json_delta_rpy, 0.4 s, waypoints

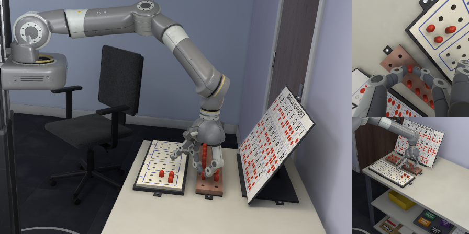R 591 -369 874, 0 0 -100, -44 90 0, 10, tips 0 -19 176, 30 118 162, 0 14 178, -30 122 159. Camera 199 -1419 1426, 25 91 -32, 97 -24 7

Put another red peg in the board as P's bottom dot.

{"arm": {"position": {"x": -20.3, "y": 6.3, "z": 32.5}, "grip": 0.00, "thumb": {"thumb_x": 0.0, "thumb_y": 11.6, "thumb_z": -4.6}, "index": {"index_x": 0.0, "index_y": -9.7, "index_z": 6.5}, "middle": {"middle_x": 0.0, "middle_y": -17.4, "middle_z": -7.4}, "ring": {"ring_x": 0.0, "ring_y": -13.7, "ring_z": 10.7}}}
